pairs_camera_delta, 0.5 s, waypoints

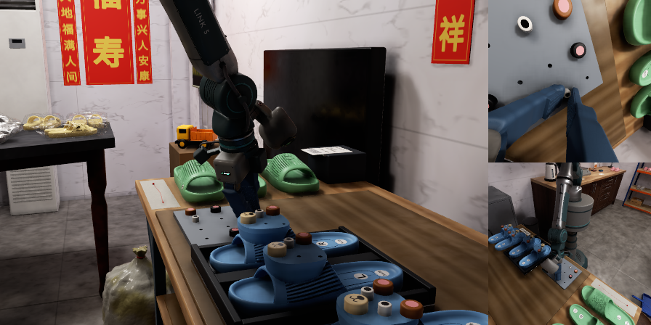R 13 91 935, 16 84 52, 41 -53 74, 10. Camera 322, 0 -98 -22

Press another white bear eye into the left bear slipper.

position x=+2 y=-32 z=-21 rotation rx=-0.1 ry=+0.5 rz=-0.2 grip=-3
